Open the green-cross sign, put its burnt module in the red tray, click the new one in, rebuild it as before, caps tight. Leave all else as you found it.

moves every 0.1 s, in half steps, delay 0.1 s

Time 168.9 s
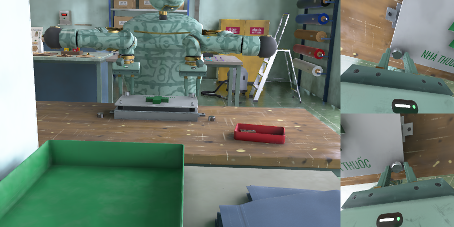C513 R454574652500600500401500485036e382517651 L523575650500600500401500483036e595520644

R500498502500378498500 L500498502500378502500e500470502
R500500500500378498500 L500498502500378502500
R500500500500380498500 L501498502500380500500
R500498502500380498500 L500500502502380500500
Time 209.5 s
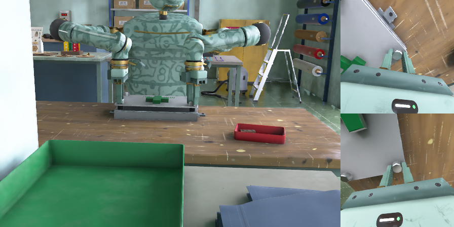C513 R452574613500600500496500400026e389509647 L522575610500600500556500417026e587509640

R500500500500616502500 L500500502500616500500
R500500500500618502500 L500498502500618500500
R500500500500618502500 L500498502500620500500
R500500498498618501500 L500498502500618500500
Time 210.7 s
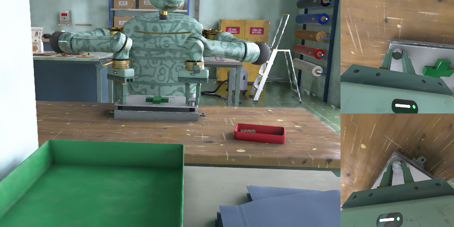C513 R453574613501600500438500578026e388522647 L522576610500600500404500526026e587529640

R496498499500612502500 L501498502500610498500e493540503
R496498499500602502500 L502498500499600498500
R496498501500588502500 L502498500498586500500
R496498501500576502500 L502498500498574500500
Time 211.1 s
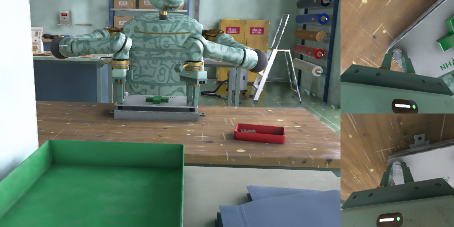C513 R453575613501600500512500599026e389527646 L522576611500600500451500587026e586536640

R496498501501562502500 L502498500499560498500
R498498501502552500500 L500498500499550498500
R500498500500540500500 L500498500500540500500
R500498500498530500500 L500498500500530500500
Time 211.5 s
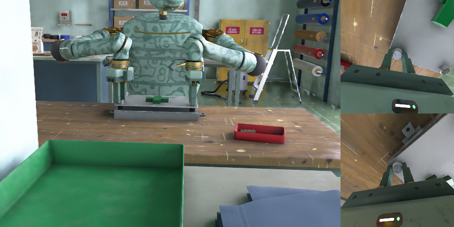C513 R452575613500600500554500584026e389530647 L522576611500600500493500600026e585540641

L500498500500516500500
R500498500500506500500
hold
hold
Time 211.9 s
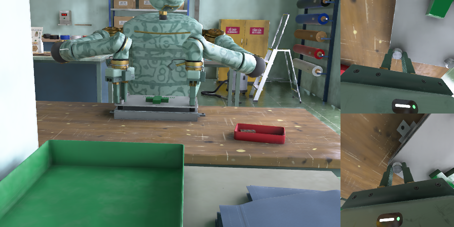C513 R452575613500600500564500577026e389531647 L522576611500600500506500600026e584541641

R500498500500502500520 L500498500500502500520
hold
hold
hold
R500484502 L500484502
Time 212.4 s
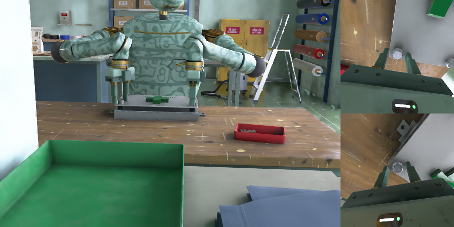C513 R452574612500600500565500576046e390531647 L522575610500600500507500600046e584541641

R500460500 L500458502
R497436503500500500540 L503436505498500500540
R493426511500500500540 L507426512500500500540
R486426525500500500540 L517426524500500500540
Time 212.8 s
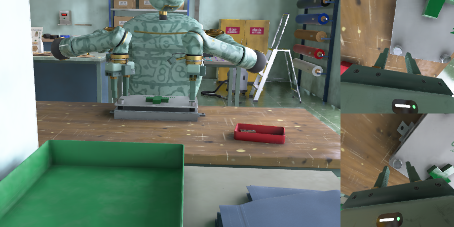C513 R452567613500600500565500576047e390527646 L522568611500600500507500600054e585535640

R475432544500500500531 L529432542500500500526
R469440554 L535442551
R469452552 L533454551
R477470538 L524470536
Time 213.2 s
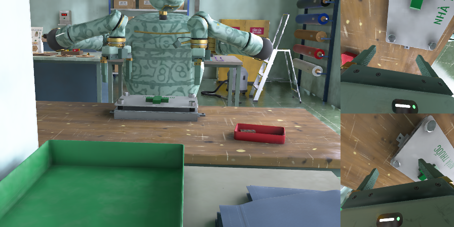C513 R448553620500600499565500576109e384519649 L527554618500600499507501600110e592522642

R488486518 L512486517
hold
hold
hold
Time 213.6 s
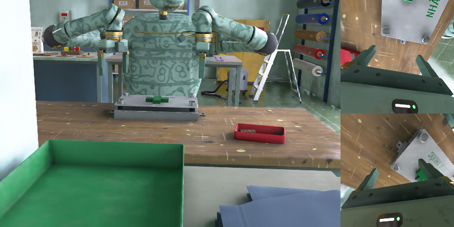C513 R445549625500600500565500576109e381517652 L530550623500600500507501600110e595519645

hold
hold
hold
hold
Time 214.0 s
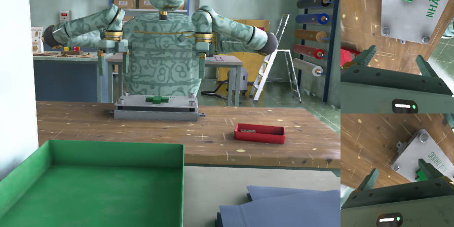C513 R445549625500600500565500576109e381517652 L530550622500600500507500600110e595519645

hold
hold
hold
hold
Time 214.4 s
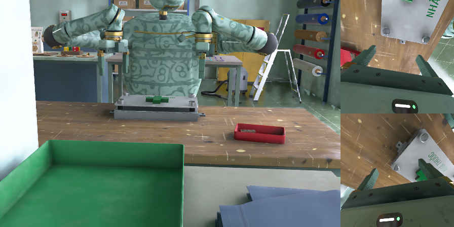C513 R445549625500600500565500576109e381517652 L530550622500600500507500600110e595519645

done
